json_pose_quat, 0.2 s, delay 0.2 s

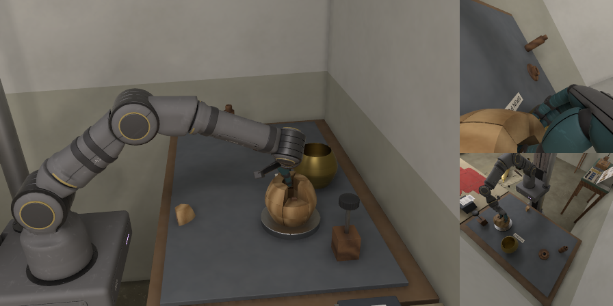R 583 182 124, 21 21 -95, -6 98 20, 28, tips 12 18 104, 17 60 106, 3 59 105. Base. Camera 418 -764 694, 2 89 -46, 100 -5 -5
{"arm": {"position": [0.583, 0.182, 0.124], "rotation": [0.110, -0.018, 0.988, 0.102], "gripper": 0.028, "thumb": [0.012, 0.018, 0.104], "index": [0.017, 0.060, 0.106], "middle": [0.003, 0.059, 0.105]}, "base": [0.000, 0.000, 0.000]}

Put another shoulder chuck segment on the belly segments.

{"arm": {"position": [0.583, 0.182, 0.118], "gripper": 0.014, "thumb": [0.014, 0.033, 0.101], "index": [0.017, 0.050, 0.103], "middle": [0.004, 0.054, 0.104]}}
